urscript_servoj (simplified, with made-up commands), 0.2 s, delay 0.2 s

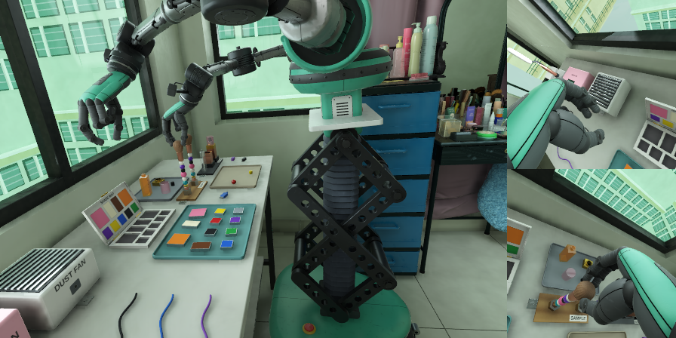R joints 84 7 -93 91 43 -93 102, 483 83 195, 1 0 -100, 96 -28 1, 22, tips 14 28 124, 24 66 126, 7 65 125, -10 43 56, -22 42 51. L joints 118 66 -117 108 -119 90 -78, 501 378 287, 0 0 -100, -50 -87 -1, 24, tips 15 -27 125, 24 -67 126, 6 -67 125, -10 -40 66, -21 -39 60. Torso joints 303. Base. Camera 59 938 414, 20 -92 -34, -98 -18 -8
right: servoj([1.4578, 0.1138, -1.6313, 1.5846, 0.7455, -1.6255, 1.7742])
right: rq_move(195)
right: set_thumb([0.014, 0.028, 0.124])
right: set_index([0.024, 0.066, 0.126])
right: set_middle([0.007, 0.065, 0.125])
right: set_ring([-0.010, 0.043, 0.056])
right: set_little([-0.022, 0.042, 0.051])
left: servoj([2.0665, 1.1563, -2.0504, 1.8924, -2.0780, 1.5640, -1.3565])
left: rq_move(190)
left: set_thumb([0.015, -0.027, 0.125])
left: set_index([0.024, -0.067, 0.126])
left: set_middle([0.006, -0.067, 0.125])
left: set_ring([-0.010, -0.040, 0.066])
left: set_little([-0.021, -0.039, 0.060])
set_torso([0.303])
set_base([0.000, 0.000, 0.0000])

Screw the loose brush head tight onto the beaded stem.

right: servoj([1.4364, 0.0414, -1.6010, 1.4988, 0.7547, -1.7506, 1.9058])
right: rq_move(234)
right: set_thumb([0.022, 0.057, 0.112])
right: set_index([0.021, 0.048, 0.120])
right: set_middle([0.006, 0.053, 0.120])
right: set_ring([-0.010, 0.042, 0.056])
right: set_little([-0.021, 0.042, 0.051])
left: servoj([2.0668, 1.1584, -2.0506, 1.8948, -2.0787, 1.5639, -1.3561])
left: rq_move(189)
left: set_ring([-0.010, -0.040, 0.065])
set_base([0.000, 0.000, 0.0001])
